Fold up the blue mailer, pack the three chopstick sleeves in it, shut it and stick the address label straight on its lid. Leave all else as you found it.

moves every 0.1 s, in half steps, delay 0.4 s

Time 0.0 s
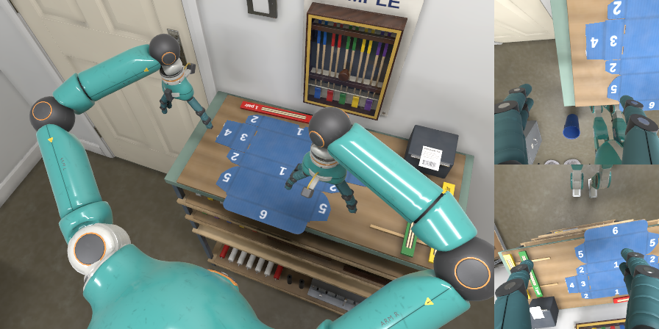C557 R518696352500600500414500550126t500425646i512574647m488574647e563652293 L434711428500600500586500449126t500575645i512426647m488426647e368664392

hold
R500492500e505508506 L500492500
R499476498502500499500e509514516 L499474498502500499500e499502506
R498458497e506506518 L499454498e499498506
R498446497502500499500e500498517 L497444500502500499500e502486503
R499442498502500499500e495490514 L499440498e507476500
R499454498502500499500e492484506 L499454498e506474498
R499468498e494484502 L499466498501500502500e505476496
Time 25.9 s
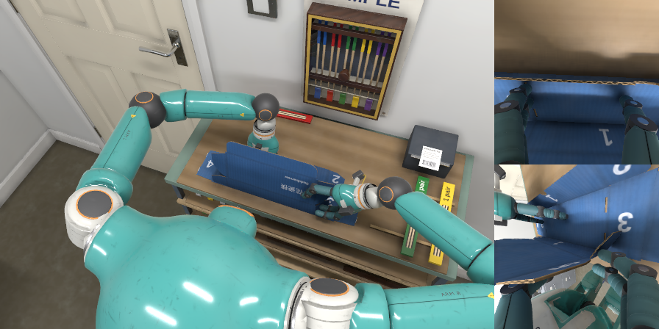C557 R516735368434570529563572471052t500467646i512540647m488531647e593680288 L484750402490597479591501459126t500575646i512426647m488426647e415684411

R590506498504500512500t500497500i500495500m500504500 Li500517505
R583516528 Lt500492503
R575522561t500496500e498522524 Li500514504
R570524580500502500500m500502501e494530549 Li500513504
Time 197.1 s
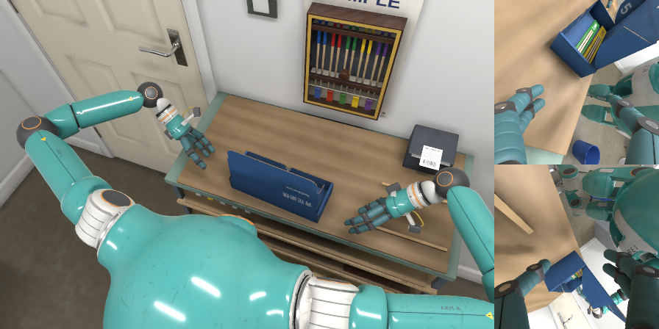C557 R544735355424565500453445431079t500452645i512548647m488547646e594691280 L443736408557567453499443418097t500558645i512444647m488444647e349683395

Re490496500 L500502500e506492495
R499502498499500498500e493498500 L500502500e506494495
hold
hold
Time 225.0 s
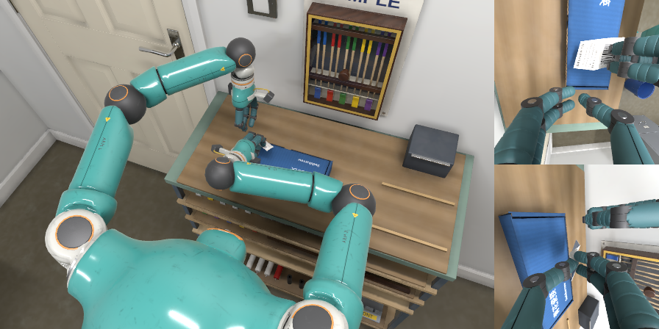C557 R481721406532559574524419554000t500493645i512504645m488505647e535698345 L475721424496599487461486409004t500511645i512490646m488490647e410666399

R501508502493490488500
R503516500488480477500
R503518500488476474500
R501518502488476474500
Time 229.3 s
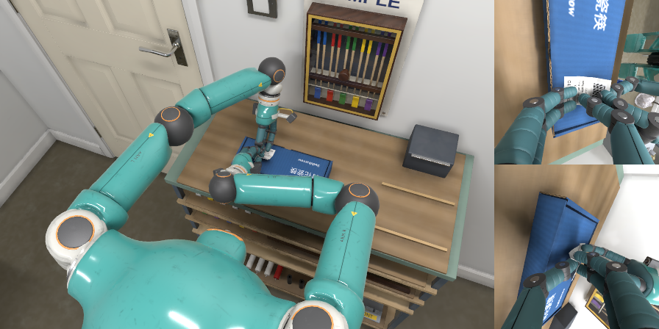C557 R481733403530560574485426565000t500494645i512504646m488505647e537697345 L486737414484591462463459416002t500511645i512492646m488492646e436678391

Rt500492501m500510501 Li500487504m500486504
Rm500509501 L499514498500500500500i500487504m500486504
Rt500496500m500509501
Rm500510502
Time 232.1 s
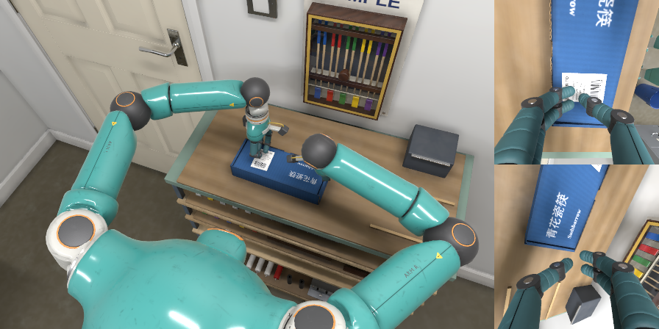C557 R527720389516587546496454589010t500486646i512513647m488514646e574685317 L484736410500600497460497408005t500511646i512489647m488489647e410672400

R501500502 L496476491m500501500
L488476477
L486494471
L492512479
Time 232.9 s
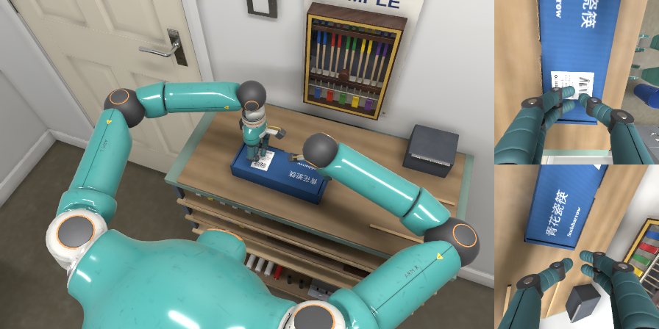C557 R527720389517587546496454588010t500486646i512513647m488514646e574685316 L482734405500600497460497408004t500511646i512490647m488490647e408670400

L500508500
L500494500
L500478500
L500462500
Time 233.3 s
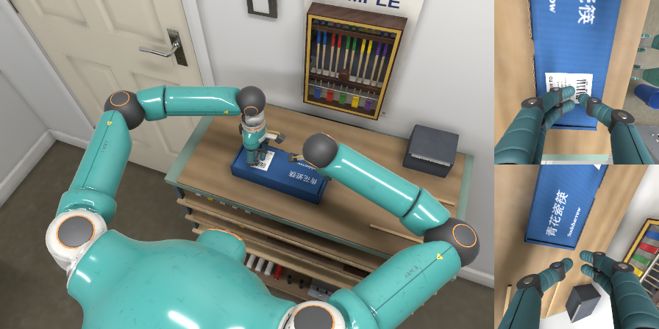C557 R526720389517587546496454588010t500486646i512513647m488514646e574685316 L482737405500600497460497408004t500511645i512490647m488490646e407671400

L500468500
L500486500
L500498500
hold
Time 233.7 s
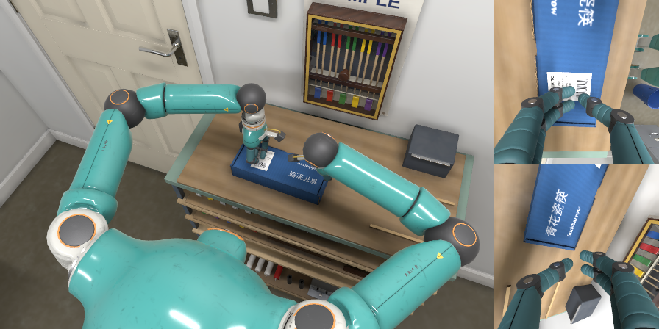C557 R527720390517587546496454589010t500486646i512513647m488514646e574685316 L482734405500600497460497408004t500511646i512490647m488490647e407670400

hold
hold
hold
R500502500
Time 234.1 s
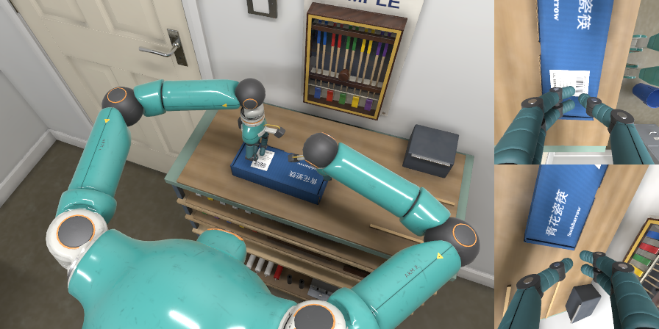C557 R527720389517587546496454589010t500486646i512513647m488514646e574685316 L481730405500600497460497408004t500511646i512490647m488490647e407668400

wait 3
R517464492t500491500i500509500m500508500 L490466513t500508500i500492500m500491500
R532430486t500483500i500517500m500516500 L479430525t500517500i500484500m500483500
R524444489t500480500i500520500m500520500 L475414531t500523500i500477500m500477500
R508484494 L477424527m500482500
Rm500508500 L484454519
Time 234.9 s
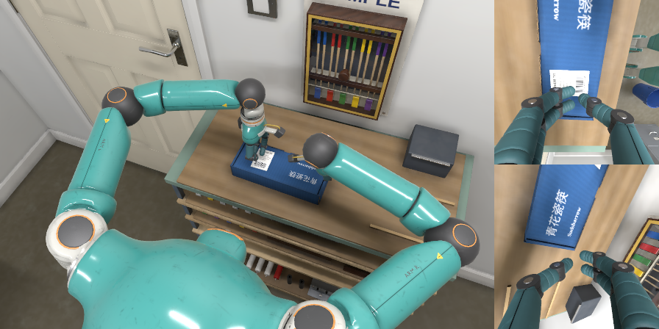C557 R527720389516587546496454589011t500486646i512513647m488514646e574685316 L481730405499600496460496408004t500511646i512490647m488490647e407668400

L495484506
hold
hold
hold
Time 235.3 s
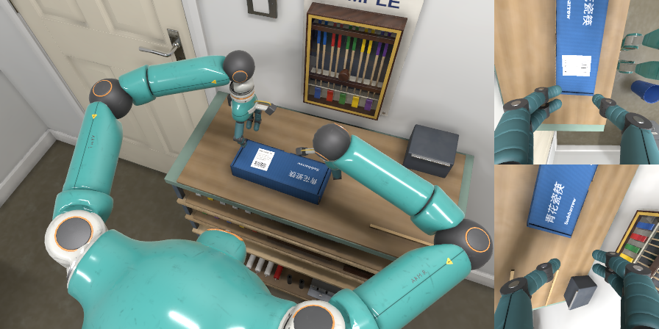C557 R531710387516587546496454589050t500466646i512532647m488533647e577680313 L476713411500600497460497408048t500534646i512468647m488468647e403660399

hold
hold
hold
hold
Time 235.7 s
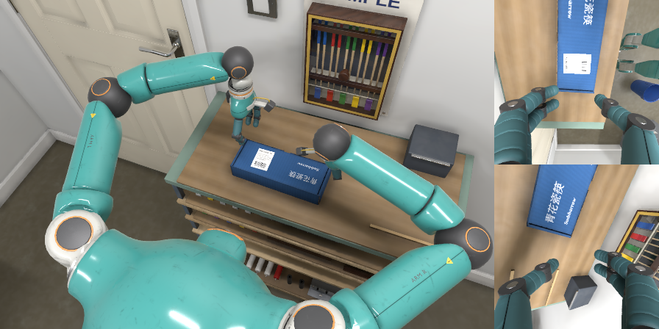C557 R531710387517587546496454589053t500464646i512534647m488534647e577680313 L476712411500600497460497408053t500536646i512466647m488466647e403659399

hold
hold
hold
hold
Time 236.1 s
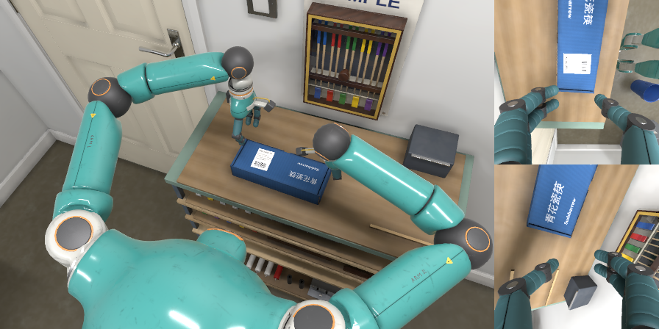C557 R531710387517587546496454589053t500464646i512534647m488534647e577680313 L476712411500600497460497408053t500536646i512466647m488466647e403659399

hold
hold
hold
hold
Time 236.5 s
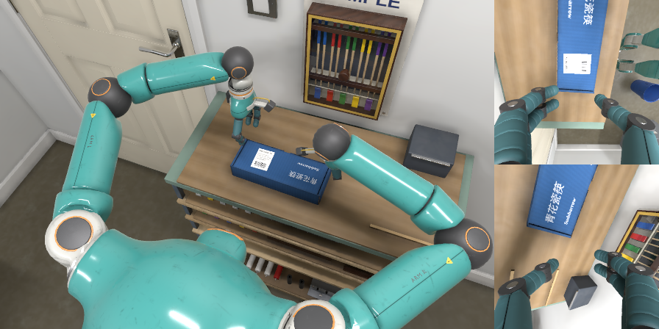C557 R531710387517587546496454589053t500464646i512534647m488534647e577680313 L476712411500600497460497408053t500536646i512466647m488466647e403659399

done
